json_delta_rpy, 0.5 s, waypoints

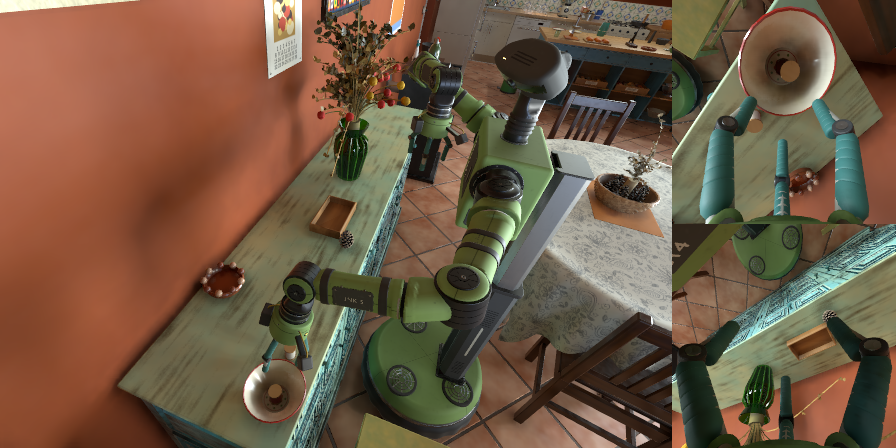R 256 -1 342, 0 0 -100, 0 100 0, 102. L 435 602 111, 15 22 -96, 32 91 26, 71. Camera 238 922 830, 22 -73 -65, -94 -34 7

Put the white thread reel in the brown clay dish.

{"right": {"position": {"x": -0.1, "y": 0.0, "z": -0.1}, "rotation": {"roll": 0.0, "pitch": -0.1, "yaw": 0.0}}, "left": {"position": {"x": 10.3, "y": -52.6, "z": -15.7}, "rotation": {"roll": 10.0, "pitch": -2.2, "yaw": -20.4}}}
